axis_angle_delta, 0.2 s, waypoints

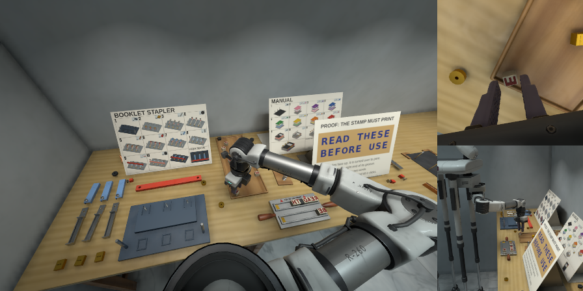R 600 -38 852, 0 0 -100, 82 -57 0, 28. Base. Camera 252 7 1420, 72 6 -69, 8 -100 0

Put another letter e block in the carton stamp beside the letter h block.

position: 0.0 0.0 -0.9
base: 0.0 0.0 0.0
